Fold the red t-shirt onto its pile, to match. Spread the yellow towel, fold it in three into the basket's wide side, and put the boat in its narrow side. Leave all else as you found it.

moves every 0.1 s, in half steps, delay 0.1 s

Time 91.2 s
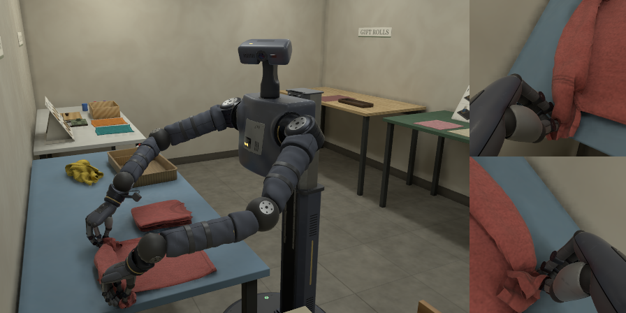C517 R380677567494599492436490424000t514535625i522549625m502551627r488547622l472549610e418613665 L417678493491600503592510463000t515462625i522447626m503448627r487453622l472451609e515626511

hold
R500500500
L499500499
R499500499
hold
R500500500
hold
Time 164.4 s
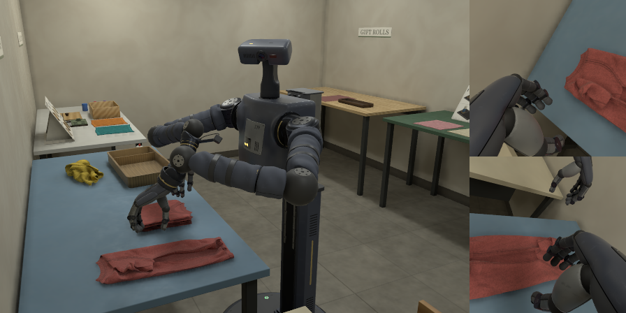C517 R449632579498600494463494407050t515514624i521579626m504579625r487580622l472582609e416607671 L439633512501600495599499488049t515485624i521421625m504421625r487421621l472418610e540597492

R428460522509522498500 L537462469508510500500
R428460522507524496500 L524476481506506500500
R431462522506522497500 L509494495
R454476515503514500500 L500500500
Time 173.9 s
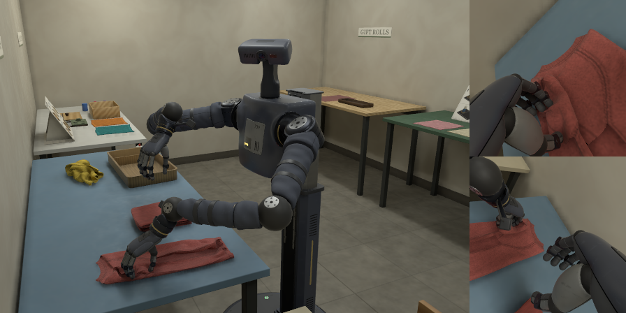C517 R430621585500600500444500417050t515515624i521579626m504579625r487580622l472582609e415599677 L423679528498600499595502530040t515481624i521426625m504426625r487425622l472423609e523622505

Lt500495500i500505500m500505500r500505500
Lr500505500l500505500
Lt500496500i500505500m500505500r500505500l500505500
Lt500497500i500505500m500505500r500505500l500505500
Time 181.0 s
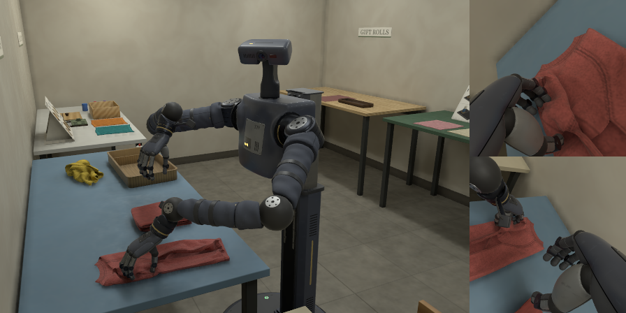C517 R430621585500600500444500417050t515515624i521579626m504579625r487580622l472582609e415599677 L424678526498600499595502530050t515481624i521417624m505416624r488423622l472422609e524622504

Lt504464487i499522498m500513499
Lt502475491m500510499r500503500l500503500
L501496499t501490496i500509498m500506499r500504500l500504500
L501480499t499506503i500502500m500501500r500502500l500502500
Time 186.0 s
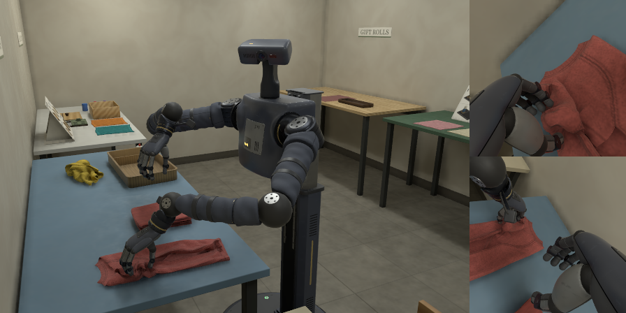C517 R430621585500600500444500417050t515515624i521579626m504579625r487580622l472582609e415599677 L423674525499600500595501532039t515481625i521427626m504426626r488425622l472422609e522619503

Lt500496500i500507500m500506500r500505500l500504500
Lt500496500i500507500m500506500r500505500l500504500
Lt500496500i500507500m500506500r500505500l500504500
Lt500495500i500507500m500506500r500505500l500505500
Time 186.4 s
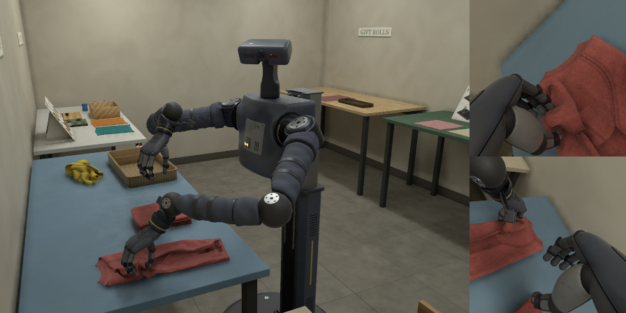C517 R430621585500600500444500417050t515515624i521579626m504579625r487580622l472582609e415599677 L423674525499600500595501532027t515476625i521436626m504434626r488432622l472427609e522619503

Lt500495500i500507500m500506500r500505500l500505500
Lt500495500i500507500m500506500r500505500l500505500
Lt500495500i500508500m500506500r500505500l500505500
Lt500495500i499508499m500506500r500505500l500506500
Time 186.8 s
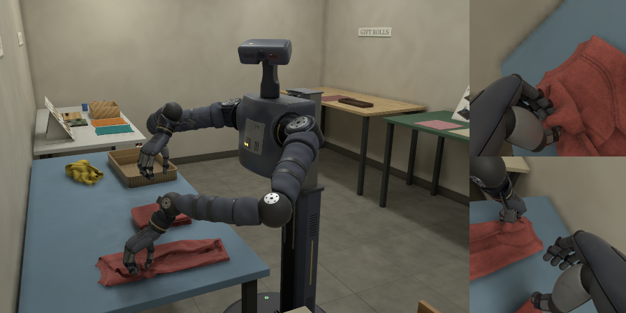C517 R430621585500600500444500417050t515515624i521579626m504579625r487580622l472582609e415599677 L423674525499600500595501532013t515471625i522444627m504441626r488438622l472433609e522619503

Lt500495500i499509498m500506500r500505500l500506500
Lt500494500m500506500r500505500l500506500
Lt500494499m500506499r500505500l500506500
Lt500492499m500506499r500505500l500506500
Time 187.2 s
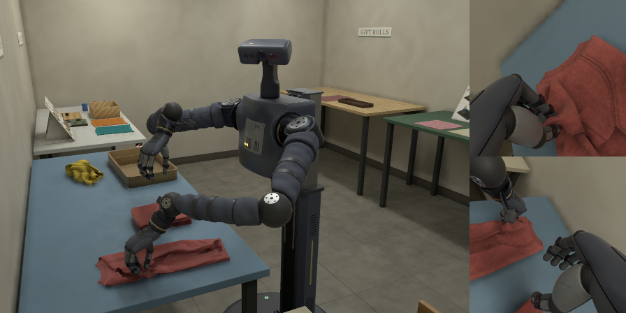C517 R430621585500600500444500417050t515515624i521579626m504579625r487580622l472582609e415599677 L423674525499600500595501532005t515468625i521449626m504447626r487444622l472441610e522619503

Lt500496499i500503499r500506500l500507500
Lt501482494i499510496m500504498r500508500l501509500
Lt503467486i498519492m500508495
Lt505457478i497524488m501510493
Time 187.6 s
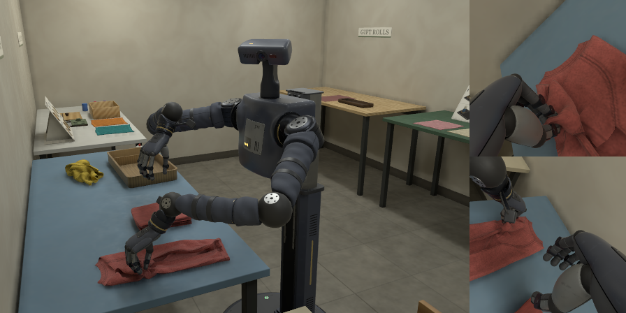C517 R430621585500600500444500417050t515515624i521579626m504579625r487580622l472582609e415599677 L423674525499600500595501532002t516467625i521450625m504450625r487452622l472450610e522619503

Lm501510494
hold
hold
Lm501506497
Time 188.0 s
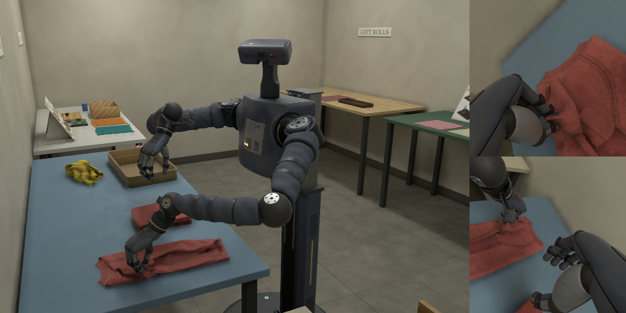C517 R430621585500600500444500417050t515515624i521579626m504579625r487580622l472582609e415599677 L423674525499600500595501532000t515463624i522448626m504455623r487453622l473452610e522619503

hold
hold
Lm500507496
L500498500
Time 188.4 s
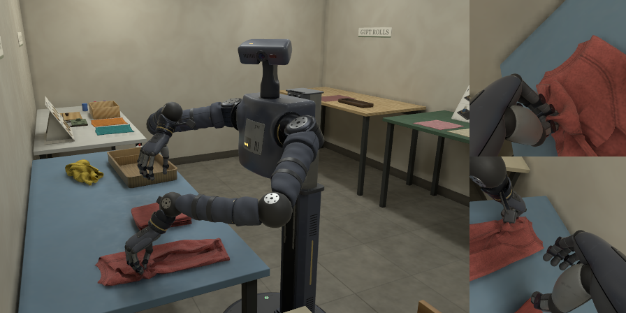C517 R430621585500600500444500417050t515515624i521579626m504579625r487580622l472582609e415599677 L423674525499600500595501532000t515463624i522448626m505454623r487453622l473452610e522619503

L498490504496500498500
L497482506492500497500
L495480507490500495500m502506497
L495480507492500494500
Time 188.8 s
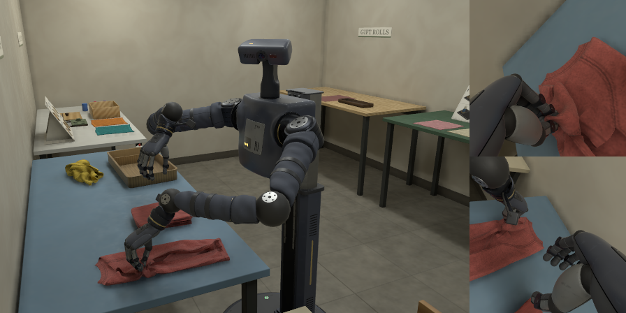C517 R430621585500600500444500417050t515515624i521579626m504579625r487580622l472582609e415599677 L423671526501600495595501532000t514462624i522448626m504455623r487453622l473452610e520618504

L497482508493500495500
L497484506493500495500
L498490504t505461479m498507496
hold
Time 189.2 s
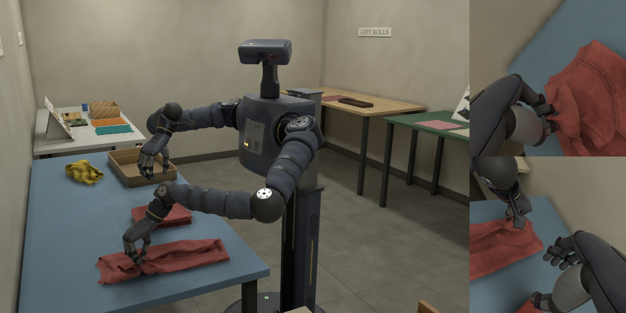C517 R430621585500600500444500417050t515515624i521579626m504579625r487580622l472582609e415599677 L422668527504599491595499532000t515463624i522448626m507454624r487453622l473452610e517616504

hold
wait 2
R508492536500496500500 L499498501496500498500
R516484572500492500500 L497498503493500498500
R518482589500490500500 L498496507492500497500
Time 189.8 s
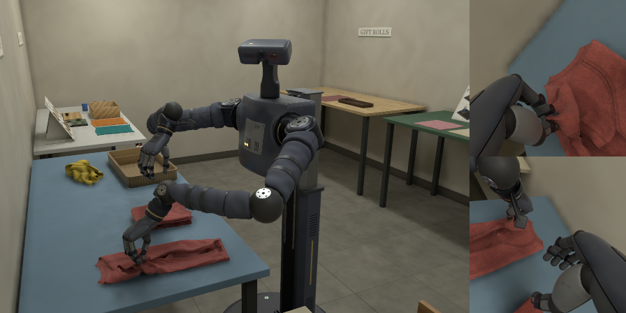C517 R431620590500600500445500416050t515515624i521579626m504579625r487580622l472582609e416598685 L422668527505599489595499532000t515463624i522448626m507454624r487453622l473452610e516616505

R520482587501490499500 L500496508493500495500
R519482583501490499500 L498496504493500495500
R519482580501490499500 L497498503490500495500
R519484583501490499500 L494498508483500494500e471488513
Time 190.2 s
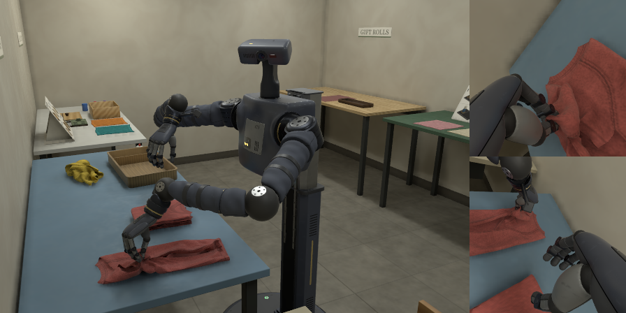C517 R435616609500600500452500412050t515514624i521579626m504579625r487580622l472582609e422595705 L422667528508598483595498532000t515463624i522448626m507454624r487453622l473452610e513615506

R516484580501490499500 L494496514476500489500
R509490549 L492494515472500487500
R502496514 L492498515472500487500
L491500511472500487500
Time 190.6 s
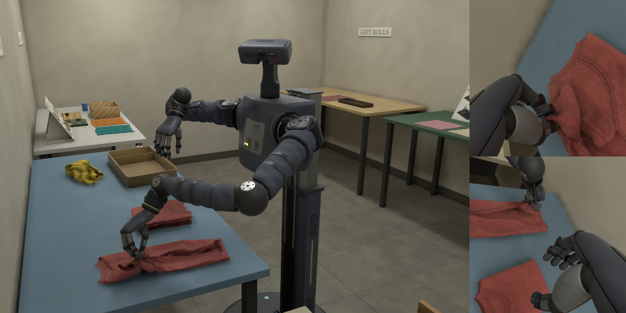C517 R438613622500600500456500410050t515514624i521579626m504579625r487580622l472582609e429592718 L421666531515593466595496532000t515463624i522448626m507454624r487453622l473452610e503613512

L491500511472500487500
L492498515474500489500
L493500520475500490500
L492504518475500490500
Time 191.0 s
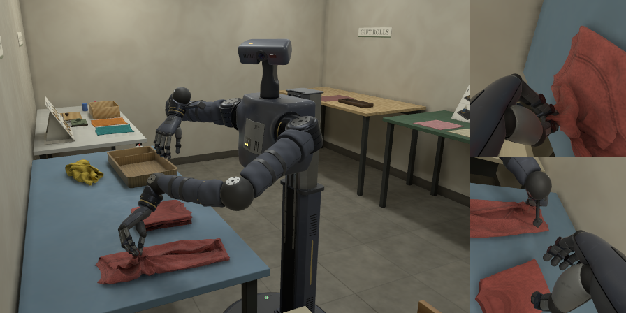C517 R438613622501600501456501410050t515514624i521579626m504579625r487580622l472582609e429592717 L419666533523582448594495533000t515463624i522448626m507454623r487453622l473452610e495612520

L491506517476500489500
L492506515476500489500
L492506515478500490500
L495504510486500494500
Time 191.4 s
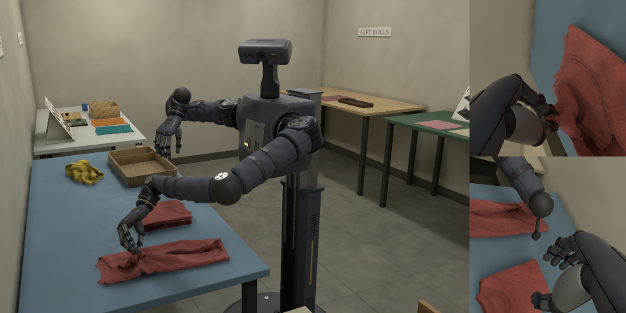C517 R438613622501600501456501410050t515514624i521579626m504579625r487580622l472582609e429592717 L417667536529569434594493535000t515463624i522448626m507454623r487453622l473452610e488613529

hold
hold
L501500499
hold
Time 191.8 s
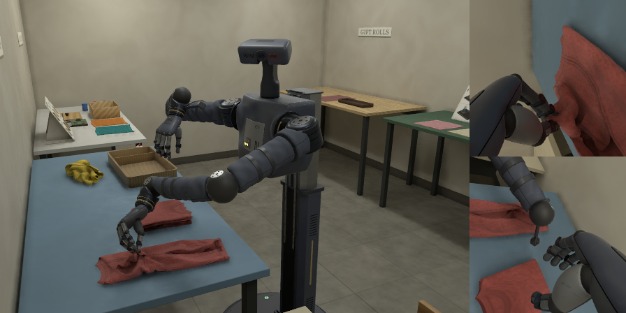C517 R438613622501600501456501410050t515514624i521579626m504579625r487580622l472582609e429592717 L417667536531566432593493535000t515463624i522448626m507454623r487453622l473452610e487613530

hold
hold
hold
hold
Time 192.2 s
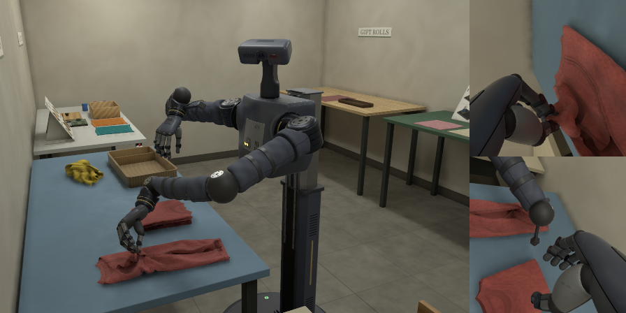C517 R438613622501600501456501410050t515514624i521579626m504579625r487580622l472582609e429592717 L417667536531566432593493535000t515463624i522448626m507454623r487453622l473452610e487613530

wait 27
Lt504465483i496521490m498505497r500498500l499498500
Lt502483493i498507496m498495500r499489501l498490501
Lt500505499i499489499m498482502r499478502l498483501
Lt500514500i499484500m499482502r500484500l500478500
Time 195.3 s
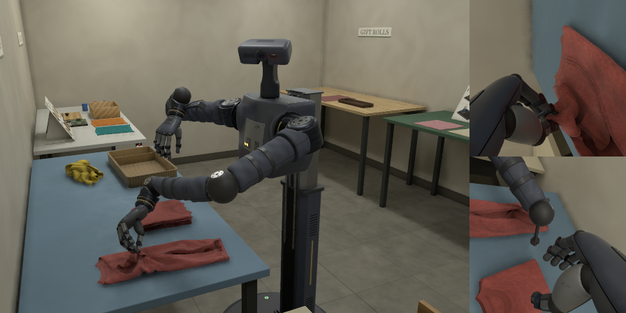C517 R438613622501600501456501410050t515514624i521579626m504579625r487580622l472582609e429592717 L417667536531566432594493535000t515461624i522446627m505452623r487448622l471446610e487613530

Lt500518501i498482499m499483501r501492498l501485499
Li498487498m499483501r501494498
Lt500504500m499488500l501498499
Li500501500m500496501
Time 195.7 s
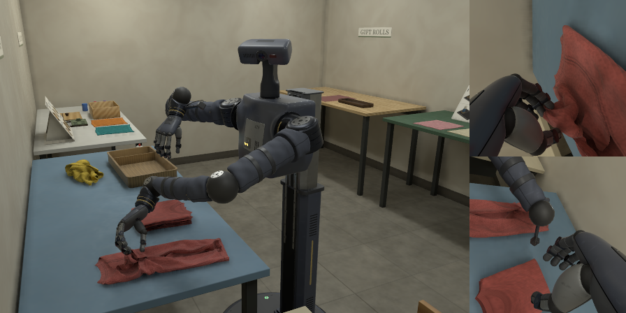C517 R438613622501600501456501410050t515514624i521579626m504579625r487580622l472582609e429592717 L417667536531566432593493535034t515477624i520427625m504430625r488433621l472428609e487613530

L498498507t500501500i501501501m500499500r500496500l500497500
L494494517m500501500e488494514
L490492525t500504500i500498500m500498500r500496500l500495500e485492519
L487492528i500498500r500497500e485494522
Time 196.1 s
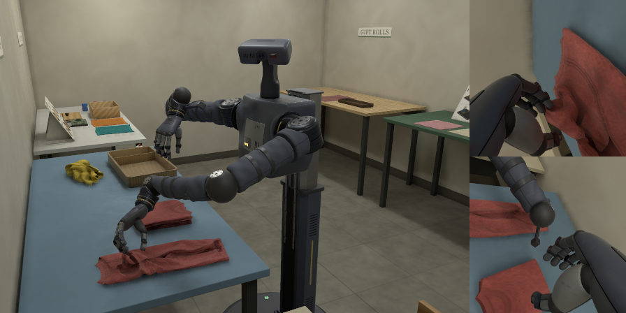C517 R438613622501600501456501410050t515514624i521579626m504579625r487580622l472582609e429592717 L416666539531566432593493535036t515478624i521428625m504427625r488428621l472426609e485612532

L492482521507502502500t500505500i500496500m500496500r500495500l500495500
L503462506521506502500l500497500
L510450493531510504500t500505500i500495500m500495500r500495500l500496500
L513446491534510504500
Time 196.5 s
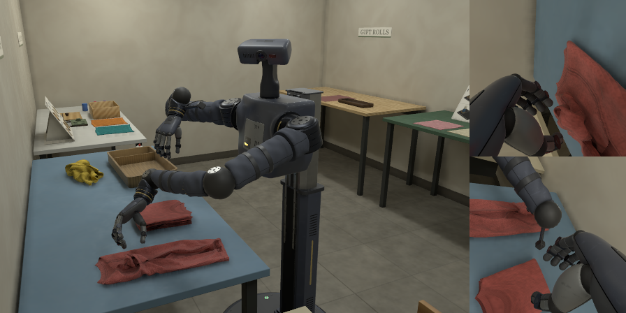C517 R438614622501600500456501410050t515514624i521579626m504579625r487580622l472582609e429592717 L415661542528573438595491531044t515483624i521424625m504423625r488423621l472421609e488609527

L519448485532512506500
L530458473531514507500l500499500
L541464462531514507500
L546466458532514509500e583490428
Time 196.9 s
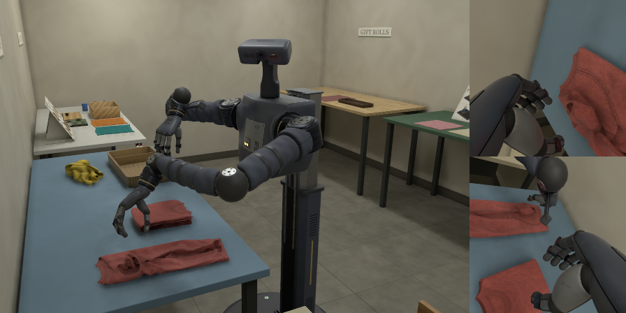C517 R438613622501600500456501410050t515514624i521579626m504579625r487580622l472582609e429592718 L420651539518587455598489519050t515485624i521421625m504420625r488420621l472419609e501607512

L545468457532514509500
L543466458531514507500
L543468461531514507500
L542468460529516509500
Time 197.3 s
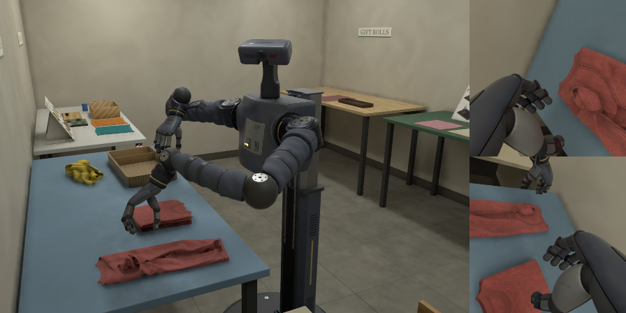C517 R438613622501600501456501410050t515514624i521579626m504579625r487580622l472582609e429592717 L430644530508597476600493505050t515486624i521421625m504420625r488420621l472418609e520605499

L543468458529516509500
L543468458531514507500
L533476468524510505500
L515488484511504503500
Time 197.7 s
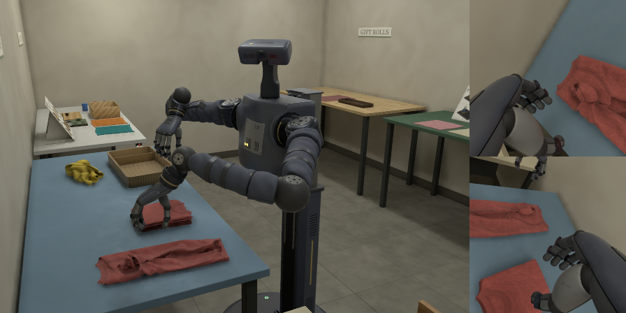C517 R438613622501600501456501410050t515514624i521579626m504579625r487580622l472582609e429592717 L439637522501600497600499493050t515486624i521421625m504420625r488420621l472418609e537604493

L501498499503502500500
hold
hold
L487512504503514503500t500502500i500499500m500499500r500498500l500498500
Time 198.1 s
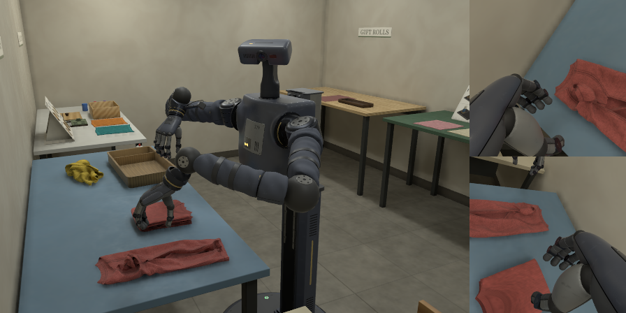C517 R438613622501600501456501410050t515514624i521579626m504579625r487580622l472582609e429592717 L439636522500600500600500492050t515486624i521421625m504420625r488420621l472418609e538604493

L473524509503530506500t500503500i500497500m500497500r500497500l500497500
L466530510504534507500
L466530510504534507500t500503500i500497500m500497500r500497500l500497500
L467528511504536507500
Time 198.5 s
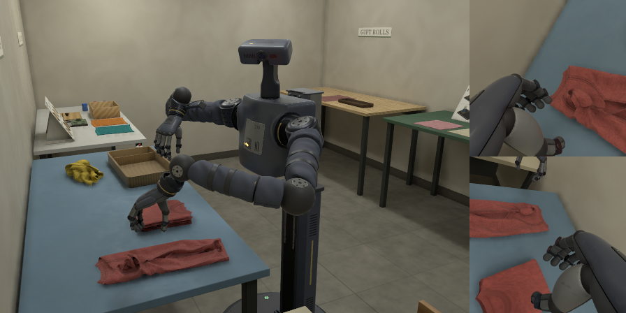C517 R438613622501600501456501410050t515514624i521579626m504579625r487580622l472582609e429592717 L433641523496600503596505471055t515488624i521418625m504418625r487418621l472415609e533608495

L467528511505536509500t500503500i500497500m500497500r500497500l500498500e467516514
L467528508505534509500
L467530508504534507500t501503500i500497500m500497500r500497500l501498500
L467530511504536507500
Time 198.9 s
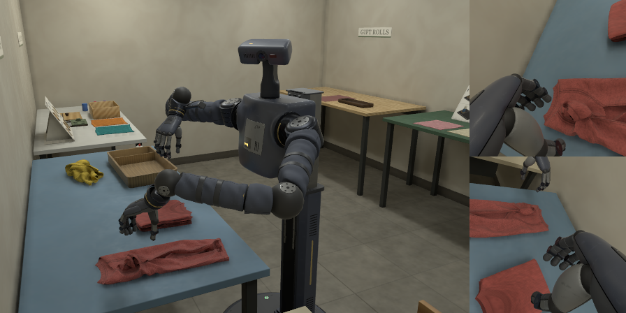C517 R438613622500600501456501410050t515514624i521579626m504579625r487580622l472582609e429592717 L426647526492599508584511447061t514491624i521415625m504415625r487415621l472413609e525612499

L466528510504536507500t500503500i500497500m500497500r500497500l500497500
L466528510504536507500
L466530510504536507500t500503500i500497500m500497500r500497500l500498499
L467528508504534507500
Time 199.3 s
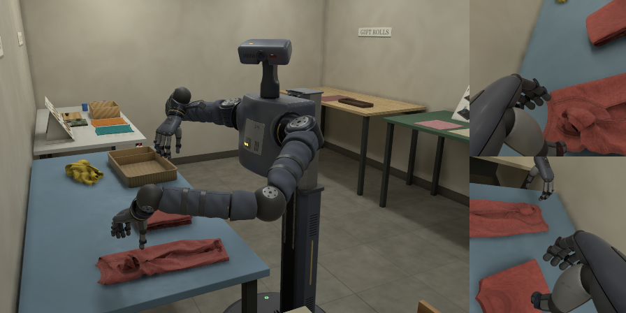C517 R438613622500600501456501410050t515514624i521579626m504579625r487580622l472582609e429592717 L418654528490598514566517427067t515494624i521412625m504412625r487412621l472411609e513616506

L468528510504532507500
L480532508501520504500
L491536505
L500540503
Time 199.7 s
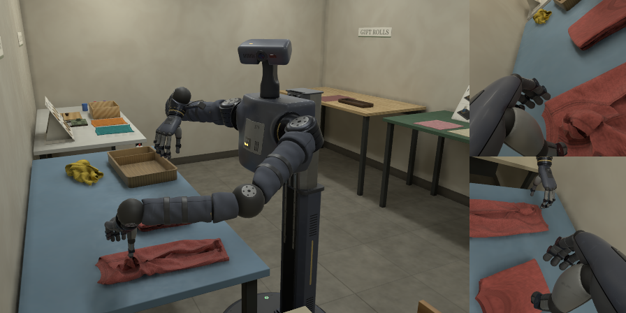C517 R438614622501600501456501410050t515514624i521579626m504579625r487580622l472582609e429592717 L412661530489598519550522416070t515495624i521411625m504411625r487410621l473412610e504617514

L501540504
L498538504
L497536506
L492522515
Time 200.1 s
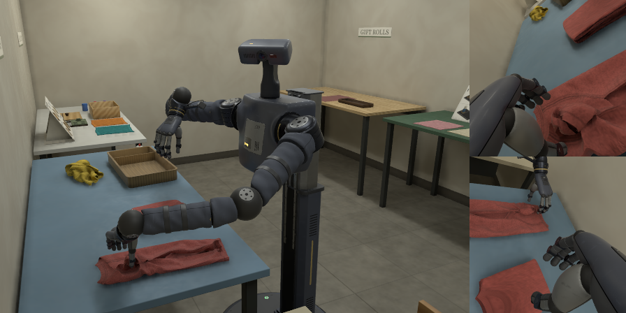C517 R438613622501600501456501410050t515514624i521579626m504579625r487580622l472582609e429592717 L412669531489598519551521417070t515495624i521411625m504411625r487410621l473412610e503620516

L489506524
L489498526e493496504
L490498528
L487498528
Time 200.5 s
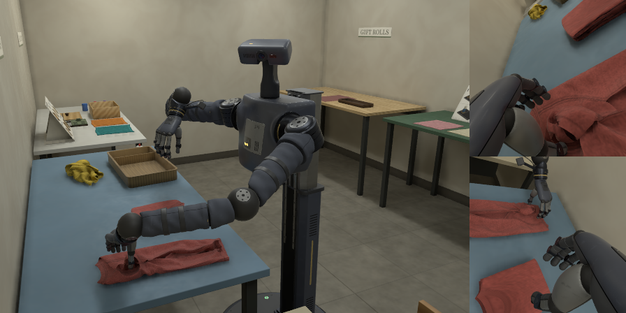C517 R438613622501600501456501410050t515514624i521579626m504579625r487580622l472582609e429592717 L410671536489598518551521417070t515495624i521411625m504411625r487410621l473412610e501621518

L487500528
L487498528
L489498526
L489500526
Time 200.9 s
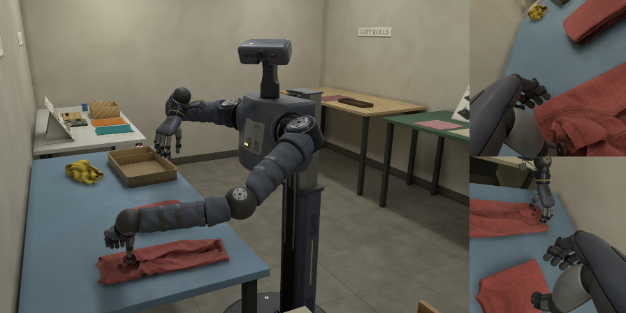C517 R438613622501600501456501410050t515514624i521579626m504579625r487580622l472582609e429592717 L407671542489598518551521417070t515495624i521411625m504411625r487410621l473412610e499621520

L487504528
L487506528
L487504528
L489504526
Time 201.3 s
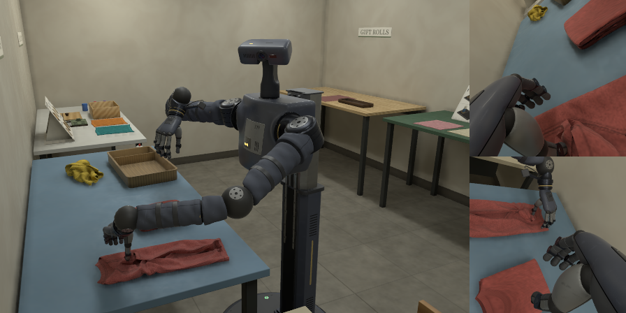C517 R438613622501600501456501410050t515514624i521579626m504579625r487580622l472582609e429592717 L404672548489598518551521417070t515495624i521411625m504411625r487410621l473412610e496622523

L487504528
L486504532
L486504535
L484504536
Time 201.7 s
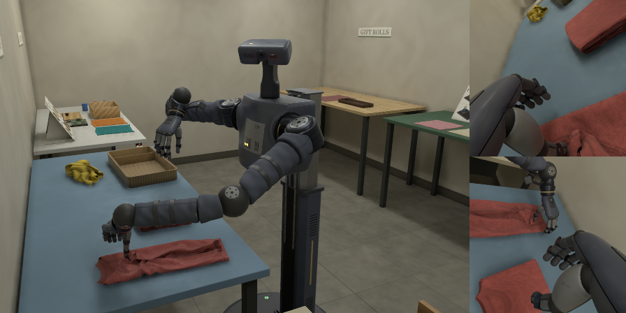C517 R438613622501600501456501410050t515514624i521579626m504579625r487580622l472582609e429592717 L401673555489598518551521417070t515495624i521411625m504411625r487410621l473412610e493622527

L486498535t500495500i500505500m500504500r500505500l499501500
L492472526t500493500i500503500m500502500r500506500l499502500e494486497
L499446517t501482499i500509500m500504500r500506500l499502499
L505432512t500494500i500505500m500505500r500505500l499498499
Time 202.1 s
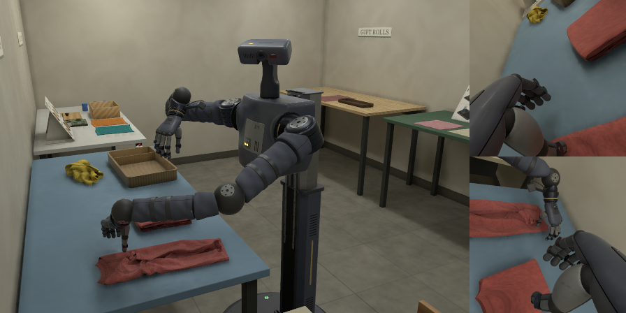C517 R438613622501600501456501410050t515514624i521579626m504579625r487580622l472582609e429592717 L399669562489598518551521417062t515490624i521414625m504413625r487415621l473417611e492620527

L506436513i500505500r500505500
L502460509i500502500m500505500l500502499
Lt500496500i500503500m500501500
Lt501484498i500508499m500503500
